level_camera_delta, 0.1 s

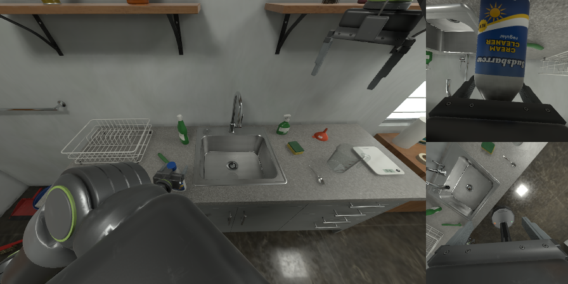R 317 138 365, 0 100 0, 72 0 -69, 110. L -179 587 414, 13 34 93, -99 0 14, 89. Camera 1652, 0 71 71, 100 0 0

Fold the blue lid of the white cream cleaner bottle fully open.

R500500500 L500499503500500500495
